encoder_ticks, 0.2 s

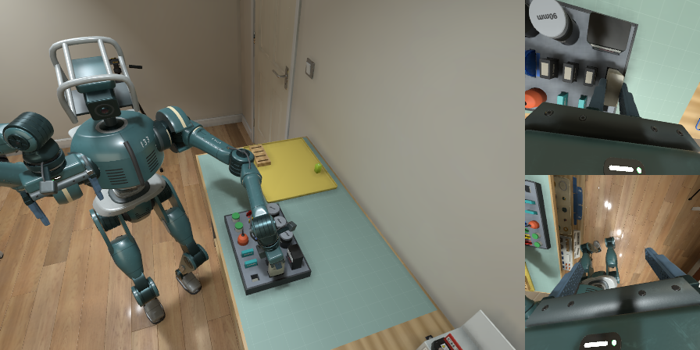R joints 158 41 -120 95 -41 106 -133, 355 -218 455, 0 0 -100, 0 -100 0, 110. L joints 84 17 -82 48 -113 91 96, 641 206 108, 11 22 -97, 91 -42 1, 23. Torso joints 387. Base. Camera 1002 -220 984, -54 52 -66, 68 73 2
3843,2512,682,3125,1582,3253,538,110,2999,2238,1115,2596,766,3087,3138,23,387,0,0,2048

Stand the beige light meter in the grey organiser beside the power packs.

3843,2512,682,3125,1582,3254,539,110,2988,2234,1111,2588,763,3079,3139,17,387,0,0,2048
